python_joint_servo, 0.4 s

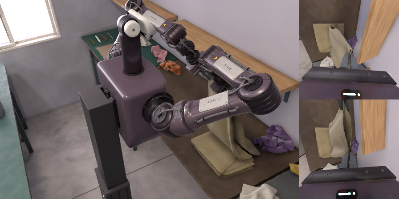R joints 132 42 -105 131 -68 -1 88, 459 -79 441, 54 19 -82, 84 0 55, 4. L joints 132 39 -106 130 -67 -1 90, 460 66 440, 54 -19 -82, 84 0 55, 6. Torso joints 834. Base. Camera -275 -853 1176, 33 73 -59, 89 -46 -7
right.servo_j([2.305, 0.735, -1.837, 2.293, -1.181, -0.019, 1.541])
right.gripper.move(0.004)
left.servo_j([2.309, 0.683, -1.848, 2.271, -1.161, -0.021, 1.562])
left.gripper.move(0.006)
torso.move(0.834)
base.move(0.000, 0.000, 0.000)

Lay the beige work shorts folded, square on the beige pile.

right.servo_j([2.309, 0.739, -1.823, 2.300, -1.193, 0.018, 1.553])
right.gripper.move(0.000)
left.servo_j([2.314, 0.686, -1.835, 2.277, -1.172, 0.016, 1.575])
left.gripper.move(0.007)
